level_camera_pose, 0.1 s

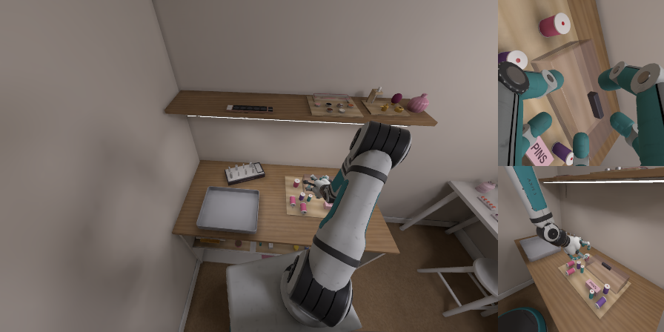R 400 822 615, 9 67 73, 96 -26 12, 64, tips 0 -40 147, 38 -12 146, 23 32 146, -23 32 146, -38 -12 146. Base. Camera 1823, 0 73 68, 100 0 0
R600706404509567573596474512064t500500500i500500500m500500500r500500500l500500500 B500500500

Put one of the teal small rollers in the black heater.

R600708406502562578599487508064
